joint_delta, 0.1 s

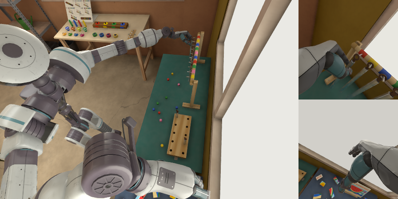R joints 112 49 -66 95 -105 96 -138, 710 -264 745, 0 0 -100, 100 0 0, 119, tips 21 -14 152, 30 130 154, 6 130 155. L joints 21 60 9 49 104 -33 14, 651 929 274, 75 -43 -50, -50 -87 0, 1, tips 21 -44 153, 24 -75 154, 9 -56 79. Torso joints 561. Base. Camera 717 -313 1253, -24 50 -83, 96 26 -13

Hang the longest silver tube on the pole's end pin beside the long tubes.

Rt500500500 L511501480502483519536499t501493498i501507498m500501501 B500500500
